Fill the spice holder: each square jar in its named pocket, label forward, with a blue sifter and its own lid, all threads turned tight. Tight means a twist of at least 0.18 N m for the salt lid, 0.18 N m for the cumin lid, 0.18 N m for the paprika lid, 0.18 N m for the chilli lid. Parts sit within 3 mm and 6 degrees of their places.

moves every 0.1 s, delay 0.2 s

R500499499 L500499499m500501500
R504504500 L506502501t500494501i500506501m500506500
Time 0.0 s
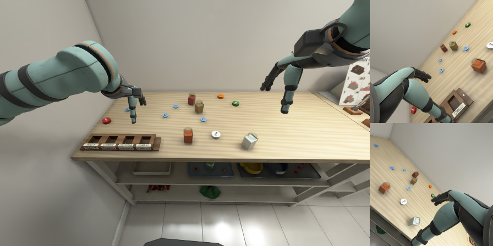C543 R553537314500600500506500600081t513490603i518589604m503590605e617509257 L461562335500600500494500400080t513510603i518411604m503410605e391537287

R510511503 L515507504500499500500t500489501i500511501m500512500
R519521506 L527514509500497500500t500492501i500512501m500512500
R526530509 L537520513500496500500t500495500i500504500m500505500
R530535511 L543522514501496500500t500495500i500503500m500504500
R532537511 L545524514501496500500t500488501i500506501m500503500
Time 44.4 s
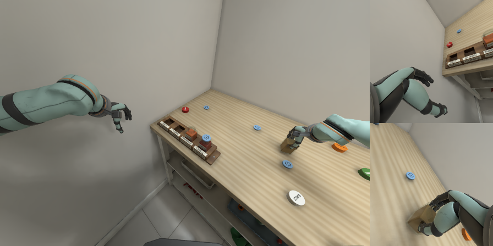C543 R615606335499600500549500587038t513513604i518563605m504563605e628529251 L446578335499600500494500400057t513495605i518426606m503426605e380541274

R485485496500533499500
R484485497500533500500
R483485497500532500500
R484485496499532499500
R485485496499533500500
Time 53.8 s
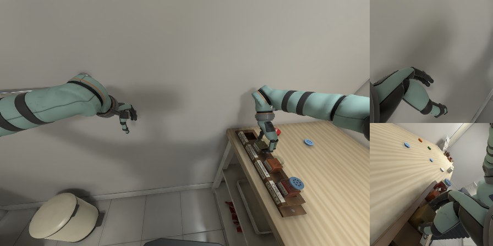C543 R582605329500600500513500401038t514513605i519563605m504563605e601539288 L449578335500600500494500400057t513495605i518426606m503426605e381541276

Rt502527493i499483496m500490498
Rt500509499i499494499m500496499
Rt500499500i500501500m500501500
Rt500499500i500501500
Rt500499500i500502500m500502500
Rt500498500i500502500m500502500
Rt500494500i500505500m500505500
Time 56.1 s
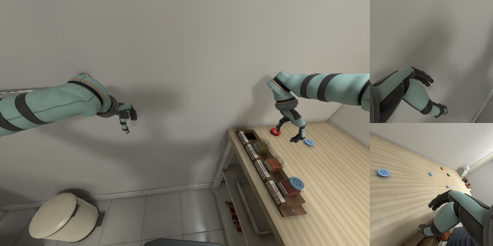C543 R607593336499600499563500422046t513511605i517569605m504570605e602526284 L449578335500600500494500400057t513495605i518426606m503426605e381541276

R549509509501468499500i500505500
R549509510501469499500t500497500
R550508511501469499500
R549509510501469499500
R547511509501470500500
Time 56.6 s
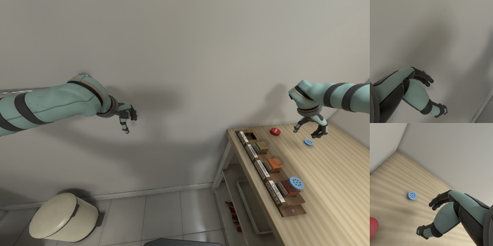C543 R634598342499600499596500472051t513508605i517571605m504571605e611529277 L449578335500600500494500400057t513495605i518426606m503426605e381541276

R542513508502473500500
R527516505502483499500
R511517501501493499500
R502511500501497500500
R500504500
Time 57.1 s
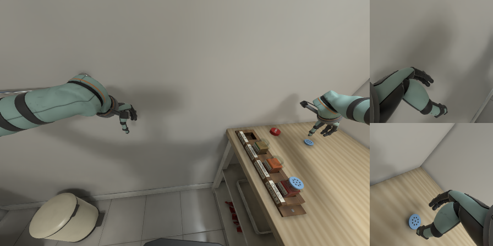C543 R652606346500600499599500510051t513508605i517571605m504571605e617537273 L448578335500600500494500400057t513495605i518426606m503426605e381541276

R499500499
R499499498
hold
hold
hold
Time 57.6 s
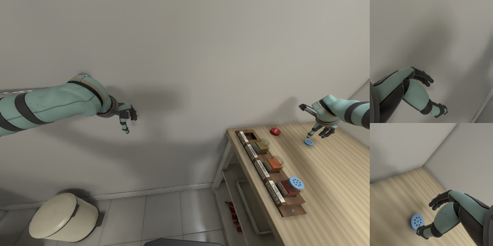C543 R652608346499600500599501511051t513508605i517571605m504571605e617538273 L449578335500600500494500400057t513495605i518426606m503426605e381541276

hold
hold
R499498499
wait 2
R498510499
R497522498t500503500i500497500m500497500
R498522498t500505500i500495500m500495500
R499517499t500505500i500495500
R499509499t500505500i500495500m500495500
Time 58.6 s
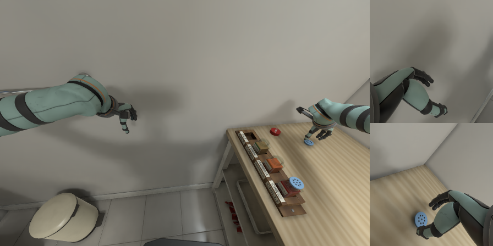C543 R651615346500600500599500511049t513509605i517570605m504570605e617542275 L449578335500600500494500400057t513495605i518426606m503426605e381541276

Rt500504500i500495500m500495500
Rt500504500i500495500m500495500
Rt500504500i500495500m500495500
Rt500504500i500496500m500495500
Rt500499500i500495500m500495500
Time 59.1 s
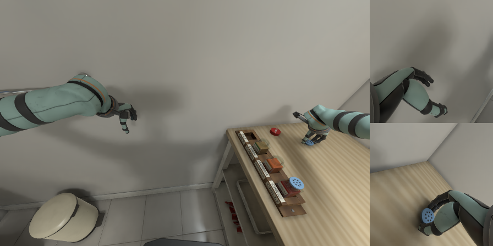C543 R651618346499600500599501511035t513515605i517562605m504562605e617543275 L449578335500600500494500400057t513495605i518426606m503426605e381541276

Rt500503500i500499500m500499500
Rt500510498i500496499m500499499
R500496498t501517497i500494499m500498499
R499485498t501516496i500492498m500496498
R495473498t501516497i500490498m500493499
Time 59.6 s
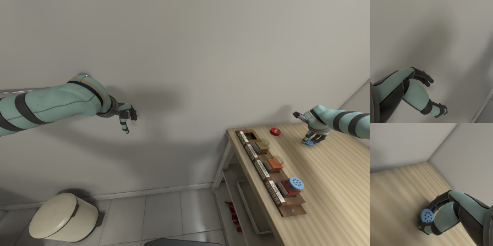C543 R651618346499600500599501511031t513517604i518560605m504561605e617543275 L449578335500600500494500400057t513495605i518426606m503426605e381541276

R479468495500497500500i500489497m500493498
R462468491500494500500
R452471488500493500500
R447476487499493500500
R445478487499493500500
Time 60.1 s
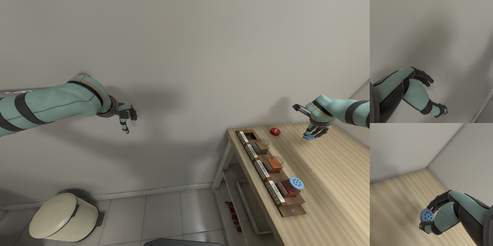C543 R637603343500600501598500519030t513517605i518559605m504560605e619530268 L449578335500600500494500400057t513495605i518426606m503426605e381541276

R444478488499492501500
R444478488499492501500
R445478488499492500500
R445478487499492501500
R445480487499493501500
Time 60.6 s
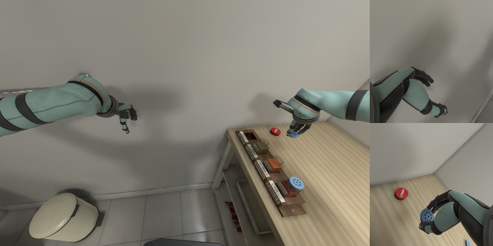C543 R607591336501600501594499533030t513517605i518559605m504560605e617520266 L449578335500600500494500400057t513495605i518426606m503426605e381541276

R448490488499493500500
R455502490499494500500
R472512493499496501500
R490518497
R499513499
